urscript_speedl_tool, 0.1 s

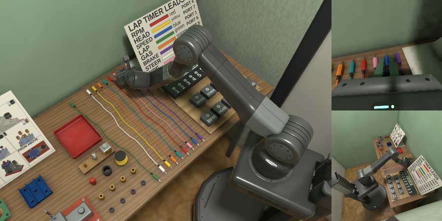R -209 1027 913, -47 56 68, 83 0 56, 11. Base. Camera 1042, 1 83 56, 100 -1 0

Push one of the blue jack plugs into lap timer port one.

speedl(in_tool([0.000, 0.000, 0.000, 0.00, 0.00, 0.00]), a=5)
rq_move(255)
set_base([0.000, 0.000, 0.00])
